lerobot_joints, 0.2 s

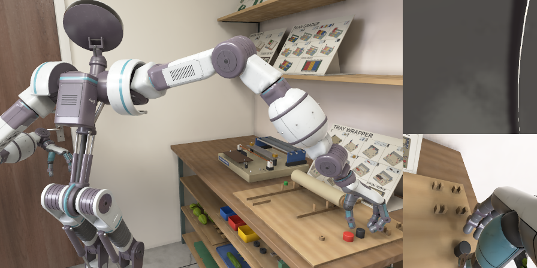R joints 70 117 -128 71 6 3 150, -92 -1070 874, 0 0 -100, 5 -100 0, 37, tips 21 29 154, 33 86 155, 9 86 154. L joints -25 31 34 130 98 -102 -63, 154 341 844, -36 -28 -89, -25 95 -19, 93, tips 21 -1 153, 30 -115 154, 6 -115 154. Torso joints 496. Base. Camera -1045 -809 1397, 93 27 -24, 28 -96 -2
{"right_j1.pos": 69.7, "right_j2.pos": 117.4, "right_j3.pos": -127.7, "right_j4.pos": 70.8, "right_j5.pos": 6.1, "right_j6.pos": 3.1, "right_j7.pos": 149.8, "right_grip.pos": 31, "right_thumb_x.pos": 21.2, "right_thumb_y.pos": 29.1, "right_thumb_z.pos": 153.5, "right_index_x.pos": 33.4, "right_index_y.pos": 86.3, "right_index_z.pos": 155.0, "right_middle_x.pos": 8.8, "right_middle_y.pos": 86.4, "right_middle_z.pos": 154.2, "left_j1.pos": -25.3, "left_j2.pos": 30.5, "left_j3.pos": 33.8, "left_j4.pos": 129.9, "left_j5.pos": 97.7, "left_j6.pos": -102.4, "left_j7.pos": -62.8, "left_grip.pos": 78, "left_thumb_x.pos": 21.5, "left_thumb_y.pos": -1.3, "left_thumb_z.pos": 153.1, "left_index_x.pos": 29.8, "left_index_y.pos": -114.8, "left_index_z.pos": 154.5, "left_middle_x.pos": 6.0, "left_middle_y.pos": -114.6, "left_middle_z.pos": 154.4, "t1.pos": 496.2, "forward.pos": 0.0, "left.pos": 0.0, "turn_left.pos": 0.0}

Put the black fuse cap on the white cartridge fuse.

{"right_j1.pos": 72.2, "right_j2.pos": 116.7, "right_j3.pos": -129.7, "right_j4.pos": 70.0, "right_j5.pos": 6.3, "right_j6.pos": 2.5, "right_j7.pos": 149.2, "right_grip.pos": 31, "right_thumb_x.pos": 21.3, "right_thumb_y.pos": 29.2, "right_thumb_z.pos": 153.5, "right_index_x.pos": 33.4, "right_index_y.pos": 86.2, "right_index_z.pos": 155.0, "right_middle_x.pos": 8.8, "right_middle_y.pos": 86.2, "right_middle_z.pos": 154.7, "left_j1.pos": -25.4, "left_j2.pos": 30.5, "left_j3.pos": 33.8, "left_j4.pos": 129.9, "left_j5.pos": 97.7, "left_j6.pos": -102.4, "left_j7.pos": -62.9, "left_grip.pos": 78, "left_thumb_x.pos": 21.7, "left_thumb_y.pos": -1.6, "left_thumb_z.pos": 152.7, "left_index_x.pos": 29.8, "left_index_y.pos": -114.6, "left_index_z.pos": 154.1, "left_middle_x.pos": 5.9, "left_middle_y.pos": -114.8, "left_middle_z.pos": 154.4, "t1.pos": 496.2, "forward.pos": 0.0, "left.pos": 0.0, "turn_left.pos": 0.0}
